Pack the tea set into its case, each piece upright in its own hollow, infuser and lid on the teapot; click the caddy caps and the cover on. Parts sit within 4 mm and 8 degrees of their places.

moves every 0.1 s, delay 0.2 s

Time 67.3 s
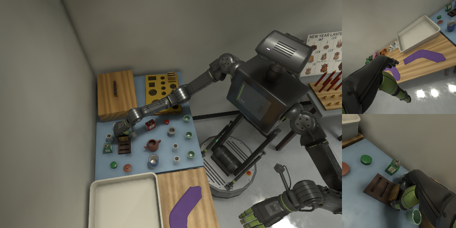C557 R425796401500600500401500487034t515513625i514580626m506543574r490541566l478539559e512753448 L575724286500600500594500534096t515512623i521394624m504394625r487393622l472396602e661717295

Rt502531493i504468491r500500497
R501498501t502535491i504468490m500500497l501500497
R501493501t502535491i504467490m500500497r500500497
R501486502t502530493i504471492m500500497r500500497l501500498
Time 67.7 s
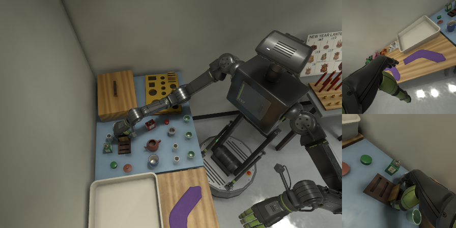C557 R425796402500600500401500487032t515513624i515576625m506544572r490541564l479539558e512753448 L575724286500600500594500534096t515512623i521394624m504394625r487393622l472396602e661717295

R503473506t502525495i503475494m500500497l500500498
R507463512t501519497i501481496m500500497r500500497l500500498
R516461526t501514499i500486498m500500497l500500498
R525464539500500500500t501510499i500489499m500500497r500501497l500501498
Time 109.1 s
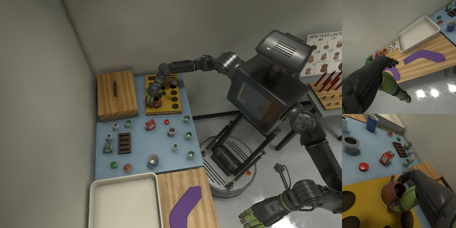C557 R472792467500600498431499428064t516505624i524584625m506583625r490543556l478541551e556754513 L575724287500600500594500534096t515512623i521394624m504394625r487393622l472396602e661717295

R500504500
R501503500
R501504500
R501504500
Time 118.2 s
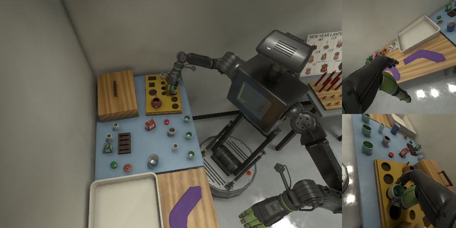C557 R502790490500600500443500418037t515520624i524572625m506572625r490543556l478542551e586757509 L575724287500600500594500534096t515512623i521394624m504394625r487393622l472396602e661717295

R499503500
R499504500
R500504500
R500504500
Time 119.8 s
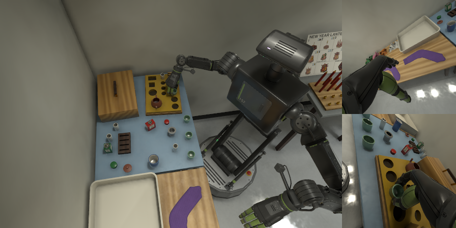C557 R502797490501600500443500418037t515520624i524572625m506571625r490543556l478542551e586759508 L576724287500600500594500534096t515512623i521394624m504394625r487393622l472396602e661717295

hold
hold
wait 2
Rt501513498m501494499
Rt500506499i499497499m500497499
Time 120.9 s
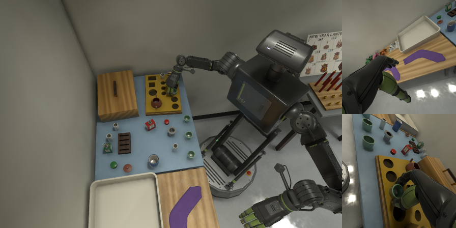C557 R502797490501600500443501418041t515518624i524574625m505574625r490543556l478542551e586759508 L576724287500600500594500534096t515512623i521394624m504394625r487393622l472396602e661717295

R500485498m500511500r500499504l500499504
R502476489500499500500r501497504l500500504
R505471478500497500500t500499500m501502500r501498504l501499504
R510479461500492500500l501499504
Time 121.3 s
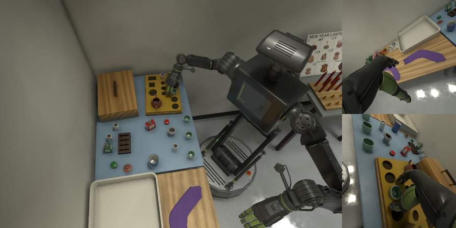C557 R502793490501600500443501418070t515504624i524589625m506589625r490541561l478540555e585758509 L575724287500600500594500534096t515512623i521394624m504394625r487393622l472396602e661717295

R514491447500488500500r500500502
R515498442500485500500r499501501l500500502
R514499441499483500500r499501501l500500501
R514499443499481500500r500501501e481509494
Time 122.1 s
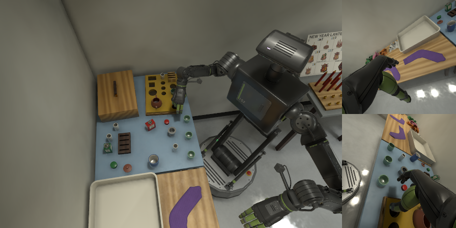C557 R514786447501600500481501402071t515504624i524590625m507590625r490540566l479539560e577761507 L575724287500600500594500534096t515512623i521394624m504394625r487393622l472396602e661717295

R514500444499483500500e463513476
R514502446499485500500e467514471
R513505450499488500500e474514468
R510512462499492500500e488512473
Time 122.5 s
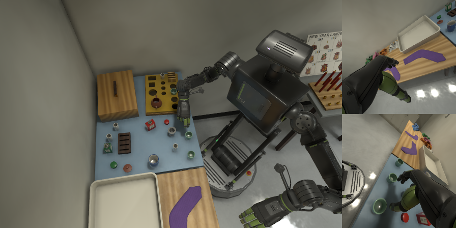C557 R520786423500600501507500400071t515504624i524590625m507590625r490540566l479539560e561766500 L575724286500600500594500534096t515512623i521394624m504394625r487393622l472396602e661717295

R506518475499496500500
R503518488
R502513496
hold
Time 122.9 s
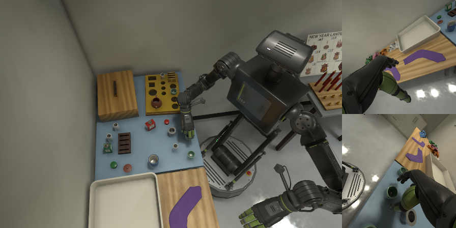C557 R524792408500600500518500402071t515504624i524590625m507590625r490540566l479539560e555771489 L575724286500600500594500534096t515512623i521394624m504394625r487393622l472396602e661717295

R500501501
hold
hold
hold
hold
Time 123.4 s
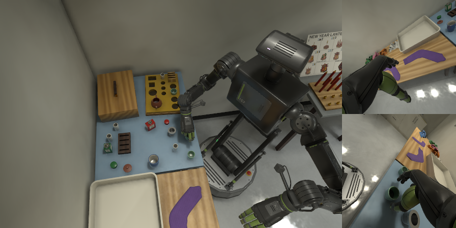C557 R525794407500600500517500401071t515504624i524590625m507590625r490540566l479539560e556771488 L575724286500600500594500534096t515512623i521394624m504394625r487393622l472396602e661717295

hold
R500500502
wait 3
R500503502t500505500i499495500m500495500
R500507502
R501511502t500505500i500495500m500495500
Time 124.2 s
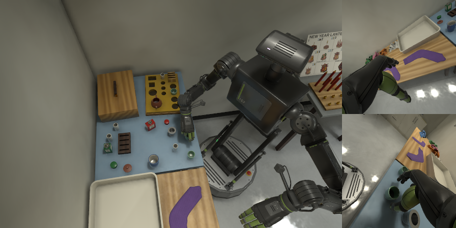C557 R524794408500600500517500401071t515504624i524590625m507590625r490540566l479539560e557771488 L575724286500600500594500534096t515512623i521394624m504394625r487393622l472396602e661717295

R501512501t500505500i500495500m500495500
R501509501t500505500i500495500m500495500
R500505501t500504500i500495500m500495500
Rt500504500i500495500m500495500
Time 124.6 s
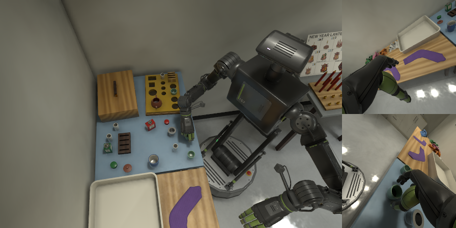C557 R525799408500600500517500402059t515510624i524584625m506584625r490540566l479539560e558771489 L575724286500600500594500534096t515512623i521394624m504394625r487393622l472396602e661717295

Rt500504500i500495500m500495500
Rt500504500i500495500m500495500
Rt500504500i500495500m500495500
R501500501t500504500i500495500m500495500
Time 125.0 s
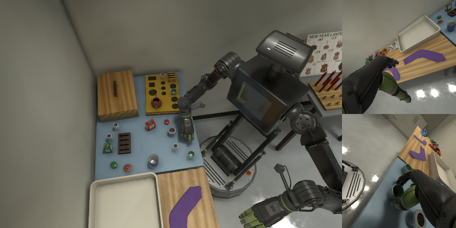C557 R525800408500600500517500401047t515515624i524577625m506577625r490540566l479539560e559771489 L575724286500600500594500534096t515512623i521394624m504394625r487393622l472396602e661717295

Rt500504500i500495500m500495500
Rt500501500i500499500m500499500
Rt501506499i500498499m500498499l500500499
Rt501512498i499496499m500496498r500500497l501500497
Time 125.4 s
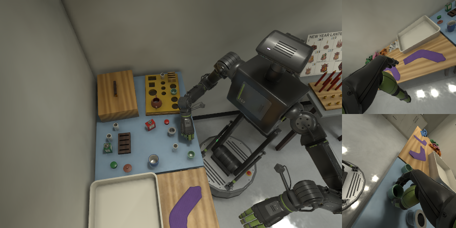C557 R525800408500600500517500401040t515518624i524572626m506572626r490540566l479539560e559771490 L575724286500600500594500534096t515512623i521394624m504394625r487393622l472396602e661717295

Rt501515497i499494499m500494498
Rr500500497
R500499501t501514497i499492498m499492498r500500497l501500498
Rt501514498i499492499l500500498
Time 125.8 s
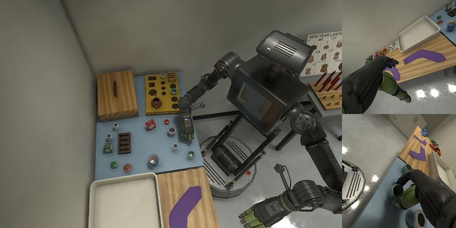C557 R525800408500600500517500401038t515520624i523572625m507572625r490540563l479539557e559771490 L575724286500600500594500534096t515512623i521394624m504394625r487393622l472396602e661717295

Rr500500497l500500498
Rr500500497l500500498
R500496501
R500490501500500501500r499501497l500501498
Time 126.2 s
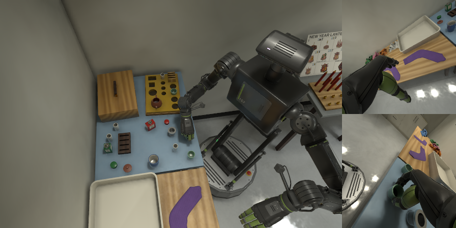C557 R525800408500600500517500401037t515519624i523571626m506572625r491540560l479539555e559771490 L575724286500600500594500534096t515512623i521394624m504394625r487393622l472396602e661717295

R498481506
R495472514e491495506
R490470527500504500500t500515497r500501499l500501499e495491514
R485475541500509500500e506487524
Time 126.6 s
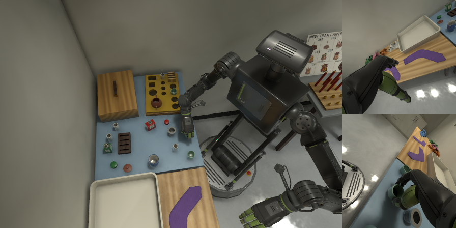C557 R524795409499600500517500401037t515519624i523571626m506572625r490541557l479540552e558771490 L575724286500600500594500534096t515512623i521394624m504394625r487393622l472396602e661717295

R482484551500514500500e517485529
R482492554500517499500r500502499l500501499e526487527
R482496554501518499500e529489521
R481499553501519500500
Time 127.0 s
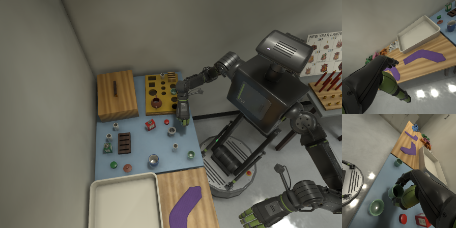C557 R517786427499600500502500400037t514519624i523571626m506572625r490542556l478541551e560766499 L575724286500600500594500534096t515512623i521394624m504394625r487393622l472396602e661717295

R481501551500518500500
R483502548500515500500
R485504542501511500500
R488508534501507500500
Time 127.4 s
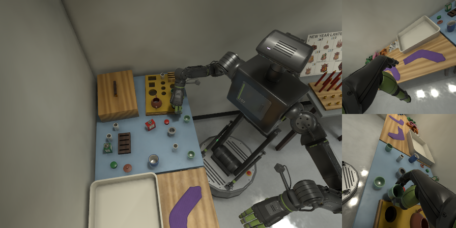C557 R509785449500600499475499403037t514519624i523571626m506572625r490543556l478542551e572761507 L575724286500600500594500534096t515512623i521394624m504394625r487393622l472396602e661717295

R491510523501504500500
R496510511e504503497
R499507503
R500503500
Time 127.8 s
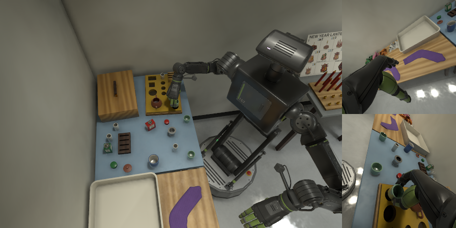C557 R504789462500600500466500406037t514519624i523571626m506572625r490543556l478542551e577759509 L575724287500600500594500534096t515512623i521394624m504394625r487393622l472396602e661717295

hold
hold
hold
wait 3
R500500499
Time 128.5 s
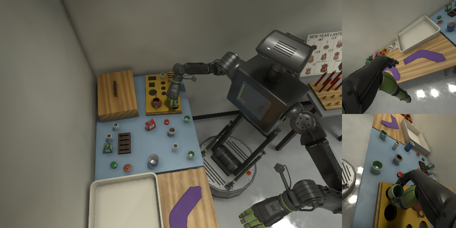C557 R504790462500600501466501406037t514519624i523571626m506572625r490543556l478542551e577760508 L575724287500600500594500534096t515512623i521394624m504394625r487393622l472396602e661717295

hold
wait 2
R500500500499500499500
R502501500498500498500
R502502500498500498500m501494498
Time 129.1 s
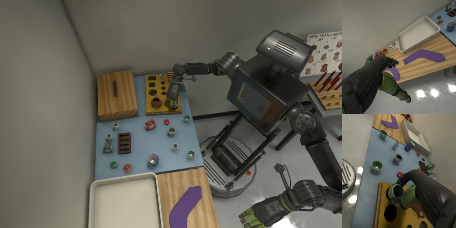C557 R504790461500600501466501406037t514519624i523571626m506572625r490543556l478542551e577760508 L575724287500600500594500534096t515512623i521394624m504394625r487393622l472396602e661717295

R500502500
R498502500
R498503500
R499503500
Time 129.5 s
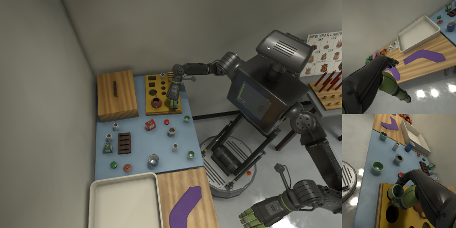C557 R505791461502600498466499406037t514519624i523571626m507572625r490543556l478542551e577760508 L575724287500600500594500534096t515512623i521394624m504394625r487393622l472396602e661717295

R500504500
R500505500
R500505501
R500505501
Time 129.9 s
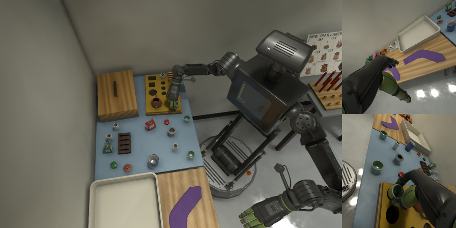C557 R504793461502600499466499406037t514519624i523571626m507572625r490543556l478542551e577761507 L575724287500600500594500534096t515512623i521394624m504394625r487393622l472396602e661717295

R500505500t502515497
R500504500
R500504500
R500505500
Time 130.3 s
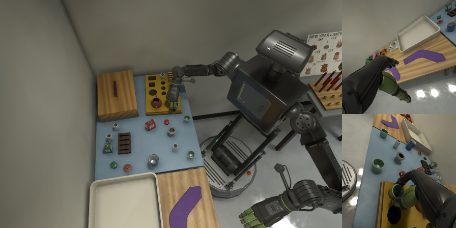C557 R504796461502600499466499406037t514519624i523571626m507572625r490543556l478542551e578761507 L575724287500600500594500534096t515512623i521394624m504394625r487393622l472396602e661717295

R500505500
R500503501
R500503501500500499500
R500500501
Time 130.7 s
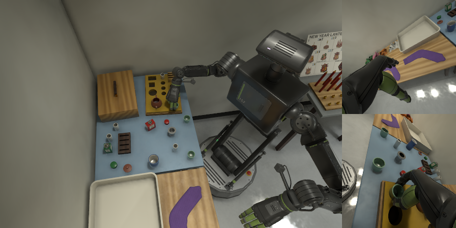C557 R504797461502600498466499406037t515519624i523571626m507572625r490543556l478542551e578761506 L576724287500600500594500534096t515512623i521394624m504394625r487393622l472396602e661717295

R500499501500500500500
hold
R500500500
hold
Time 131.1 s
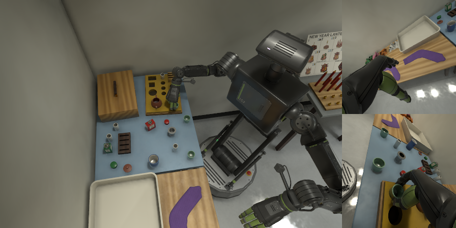C557 R504797461502600498466499406037t515520624i523571626m507572625r490543556l478542551e578761506 L575724287500600500594500534096t515512623i521394624m504394625r487393622l472396602e661717295

hold
R500501501500500499500t501508499i500496499m500496499
Rt500501500i500499500m500499500
Rt500498500i500502500m500502500
Rt500496500i500504500m500504500
R500499501t500491500i500511500m500509500r500499502l500499501
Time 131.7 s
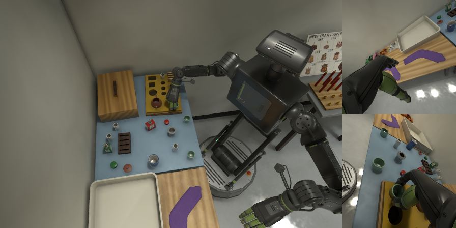C557 R504797461503600498466499406039t515518624i524572626m507573625r490543556l478542551e578761507 L575724286500600500594500534096t515512623i521394624m504394625r487393622l472396602e661717295

R500497500t500485500i500517500m500516500r500498504l500498504
R500491500t500489500r500497505l501497504
R501485499i500507499r500499506l501499505
R507477491500497500500
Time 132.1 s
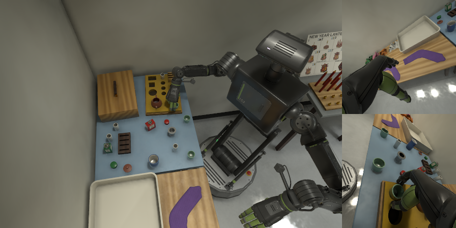C557 R504797461503600498466500406064t515507624i524586626m507586625r490542559l478540553e578761507 L575724287500600500594500534096t515512623i521394624m504394625r487393622l472396602e661717295

R515474482500492501500r500501503l500500503
R522480473500483501500r500500502
R526490467501475501500r500500502l500500502
R526499466501473501500
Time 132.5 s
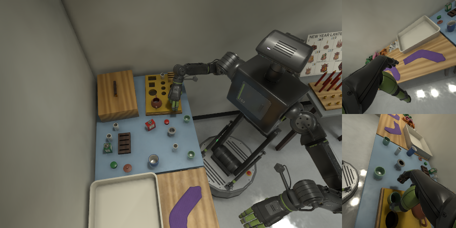C557 R509787456502600499474499403071t515504624i524590625m507590625r490541564l478539558e576760509 L575724287500600500594500534096t515512623i521394624m504394625r487393622l472396602e661717295

R524505468500475501500r500499501l501500501e484502498
R520512474500482500500r500499501e492505494
R515517481500490500500e500506493
R509517489499496500500
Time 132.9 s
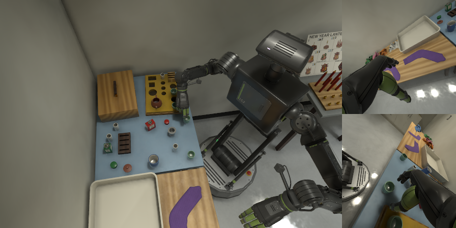C557 R520788442500600501512501401071t515504624i524590625m507590625r490541566l479539559e569759510 L575724286500600500594500534096t515512623i521394624m504394625r487393622l472396602e661717295

R504513496
R501506500
hold
hold
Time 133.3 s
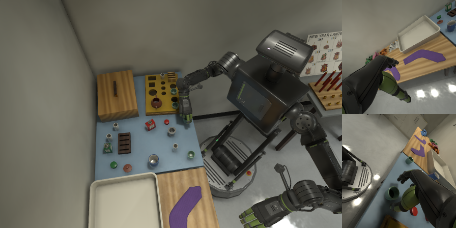C557 R523794438500600500517500402071t515504624i524590625m507590625r490540566l479539559e570761507 L575724286500600500594500534096t515512623i521394624m504394625r487393622l472396602e661717295

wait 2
R500504501t500505500i500493500m499495500
R500508501
R500511501t500505500i500494500m500495500
R501511501t500505500i500494500m500495500
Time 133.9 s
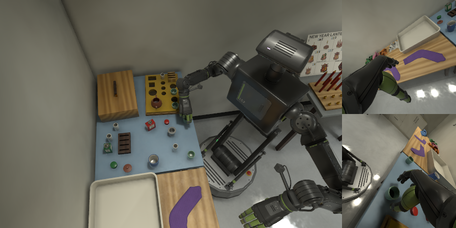C557 R523795438500600500517500402069t515505624i524588625m507589625r490540566l479539559e571761507 L575724286500600500594500534096t515512623i521394624m504394625r487393622l472396602e661717295

R500509501t500505500i500494500m500495500
R500506500t500504500m500495500
Rt500504500i500495500m500495500
Rt500504500i500495500m500495500
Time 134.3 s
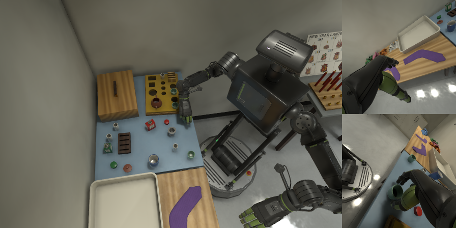C557 R523800438501600500517500401055t515511624i524579625m506582625r490540566l479539559e572761507 L575724286500600500594500534096t515512623i521394624m504394625r487393622l472396602e661717295

Rt500504500m500495500
Rt500504500i500496500m500495500
Rt500504500i500496500m500495500
Rt500504500m500496500
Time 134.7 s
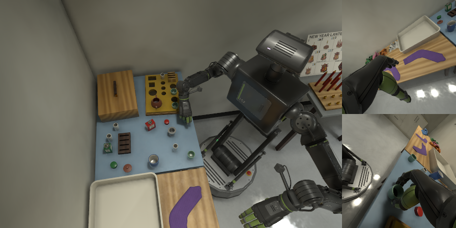C557 R523800438500600500517500401044t515516624i524574625m506576625r490540566l479539559e573761507 L575724286500600500594500534096t515512623i521394624m504394625r487393622l472396602e661717295

Rt500499500i500501500m500495500
Rt501504500i500499500m500499500
Rt501510499i499496500m500497499r500500498l500500498
Rt501515497i499494499m500496498r500500497
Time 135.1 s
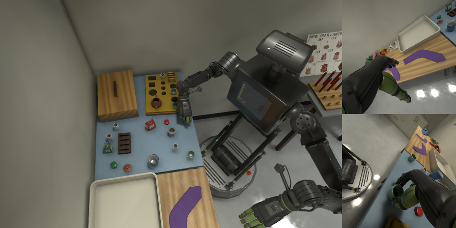C557 R523800438500600500517500401040t515517625i524572625m506572625r490540566l479539559e573761507 L575724286500600500594500534096t515512623i521394624m504394625r487393622l472396602e661717295

Rt500511498i499496499m500496498l501500497
Rt500511498i500493498m500494498r500500497
Ri500493499r500500497l501500498
R500498501t501511498r500500497l500500498
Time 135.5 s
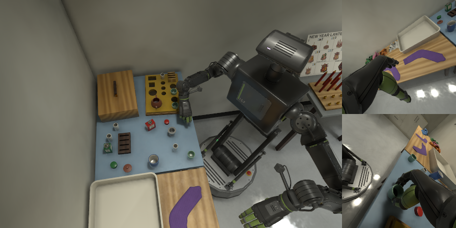C557 R523800438500600500517500402038t515519624i524572625m506572625r490540563l479539557e572761507 L575724286500600500594500534096t515512623i521394624m504394625r487393622l472396602e661717295

R500493501500500501500t501512498r500500497l500500498
R499485501i499493499r500500497l500500498
R499471502t501513498l500501498
R497459505500501500500m500493499r500501498l500501498e487496506
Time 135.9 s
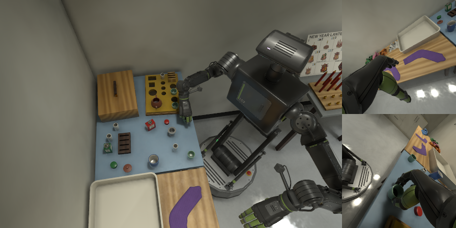C557 R523799438500600500517500401038t515519624i524571625m506572625r491540560l479539554e572761507 L575724286500600500594500534096t515512623i521394624m504394625r487393622l472396602e661717295

R493456514500508500500e494495506
R489461523500517500500t501515497i499492498m500493498l500501499e504495506
R486476531500525499500r499501499l500501499
R483491535500530499500
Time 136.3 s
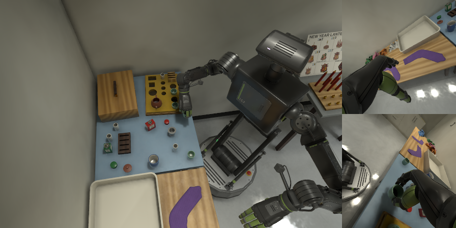C557 R521784441499600500513500401038t515519624i524571626m506571625r491540558l479540552e569759509 L575724286500600500594500534096t515512623i521394624m504394625r487393622l472396602e661717295

R482499536500532500500t501516497r499501499l500501499
R483500536500532500500
R483500535500532500500
R482501536500531500500m499493498r500502499
